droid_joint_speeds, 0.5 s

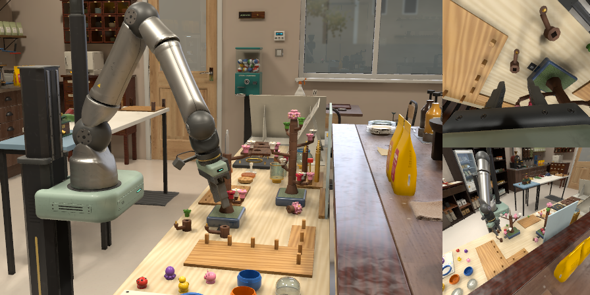R joints 0 22 -22 126 44 32 -94, 465 -98 108, 22 17 -96, -59 81 1, 44. Torso joints 491. Camera 740 -1422 526, -20 96 -19, 98 20 0

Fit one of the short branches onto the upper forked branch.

[0.12, 0.07, 0.17, 0.07, 0.43, -0.24, -0.09, 0.60, 0.000]
